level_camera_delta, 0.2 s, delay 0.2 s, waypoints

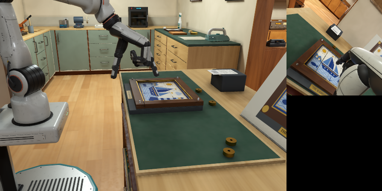R -29 237 861, 2 100 -8, 99 -1 15, 99, tips 21 -15 175, 22 149 176, 9 61 108, -14 57 94, -30 56 84. Base. Camera 346, 0 36 93, 100 -1 0

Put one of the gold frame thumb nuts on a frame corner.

R500500500501501500495t500507501i500497501m500501497r500500500l500500498 B500500500
